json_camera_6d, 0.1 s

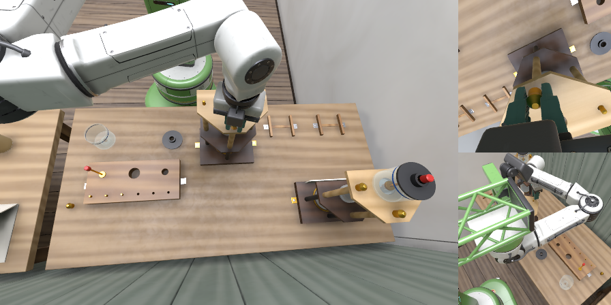R 14 -70 502, -6 32 95, -98 -21 1, 18. Base. Camera 1541, 7 -31 -95
{"arm": {"position": [0.014, -0.070, 0.502], "rotation": [-0.201, 0.924, -0.325, -0.978, -0.210, 0.008], "gripper": 0.018}, "base": [0.000, 0.000, 0.000]}

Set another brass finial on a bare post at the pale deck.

{"arm": {"position": [0.014, -0.084, 0.510], "rotation": [-0.201, 0.926, -0.319, -0.978, -0.210, 0.007], "gripper": 0.000}, "base": [0.000, 0.000, 0.000]}
